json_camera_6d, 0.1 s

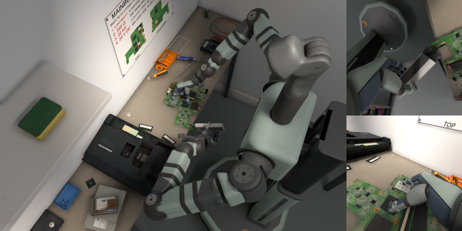R 34 -76 1419, -17 88 44, -94 -28 20, 46, tips 13 -2 106, 16 77 107, 5 38 53, -9 36 47. L 167 57 1291, 32 -73 60, -36 -68 -64, 37, tips 14 -13 105, 17 -62 105, 3 -62 105, -11 -63 103. Base. Camera 1971, -4 -49 -87
{"right": {"position": [0.034, -0.076, 1.419], "rotation": [-0.298, 0.384, -0.874, -0.939, -0.282, 0.197], "gripper": 0.046, "thumb": [0.013, -0.002, 0.106], "index": [0.016, 0.077, 0.107], "middle": [0.005, 0.038, 0.053], "ring": [-0.009, 0.036, 0.047]}, "left": {"position": [0.167, 0.057, 1.291], "rotation": [-0.876, 0.011, 0.481, -0.359, -0.681, -0.638], "gripper": 0.037, "thumb": [0.014, -0.013, 0.105], "index": [0.017, -0.062, 0.105], "middle": [0.003, -0.062, 0.105], "ring": [-0.011, -0.063, 0.103]}, "base": [0.000, 0.000, 0.000]}

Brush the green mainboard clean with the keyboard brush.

{"right": {"position": [0.036, -0.073, 1.425], "rotation": [-0.311, 0.387, -0.868, -0.938, -0.272, 0.214], "gripper": 0.032, "thumb": [0.013, 0.014, 0.108], "index": [0.014, 0.066, 0.108], "middle": [0.005, 0.038, 0.053], "ring": [-0.009, 0.036, 0.047]}, "left": {"position": [0.169, 0.046, 1.271], "rotation": [-0.876, 0.010, 0.483, -0.360, -0.680, -0.638], "gripper": 0.021, "thumb": [0.016, -0.049, 0.092], "index": [0.016, -0.042, 0.099], "middle": [0.003, -0.051, 0.101], "ring": [-0.011, -0.059, 0.102]}, "base": [0.000, 0.000, 0.000]}
